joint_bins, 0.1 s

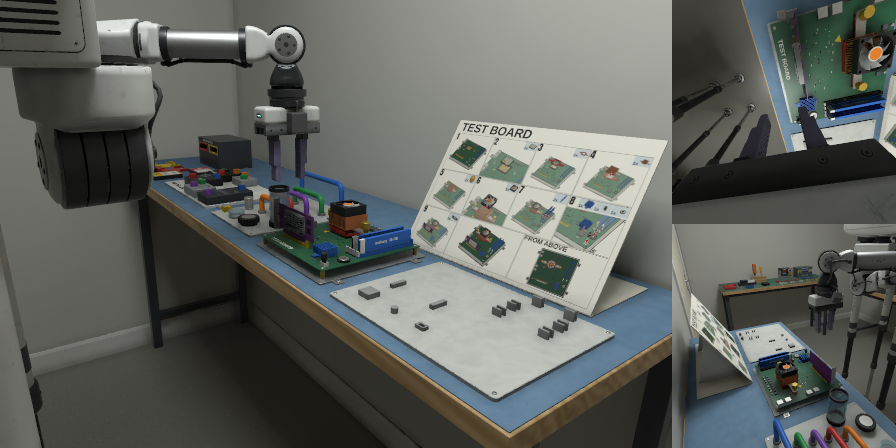R joints -92 109 79 120 68 90 61, 591 189 177, 0 0 -100, 100 0 0, 40. Torso joints 648. Base. Camera 147 -606 353, 55 79 -29, 82 -57 1

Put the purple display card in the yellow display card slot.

done
